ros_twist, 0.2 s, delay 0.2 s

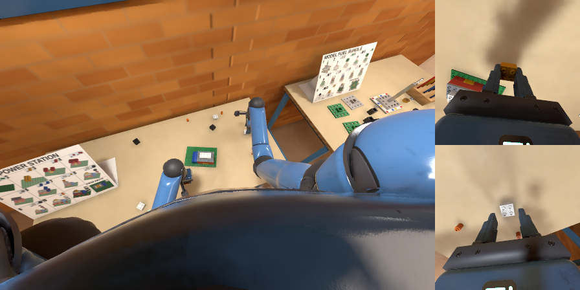R 531 -309 797, 0 0 -100, 97 -23 0, 47. L 280 113 830, 0 0 -100, 3 100 0, 30. Base. Camera 91 -13 1582, 42 -9 -90, -22 -98 0

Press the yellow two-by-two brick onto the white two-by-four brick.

right_twist: {linear: {x: 0.000, y: 0.000, z: 0.000}, angular: {x: 0.00, y: 0.00, z: 0.00}}
right_gripper: {position: 0.047}
left_twist: {linear: {x: 0.194, y: -0.188, z: 0.024}, angular: {x: 0.00, y: -0.01, z: -0.35}}
left_gripper: {position: 0.000}
cmd_vel: {linear: {x: 0.000, y: 0.000}, angular: {z: 0.00}}
